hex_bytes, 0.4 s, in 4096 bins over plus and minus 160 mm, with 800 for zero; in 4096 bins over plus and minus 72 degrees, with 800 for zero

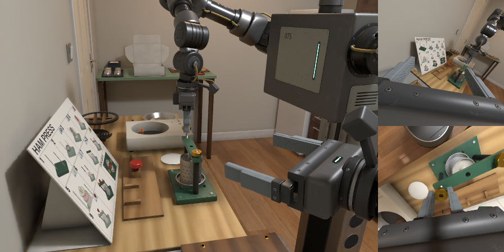R 0 339 932, 0 100 0, -4 0 -100, 28. L 105 185 394, -70 7 71, 71 -9 70, 110. Camera 1364, 1 34 94, 100 -2 0

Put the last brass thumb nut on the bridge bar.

80A8118518097F57FFD198008007FF800800800000
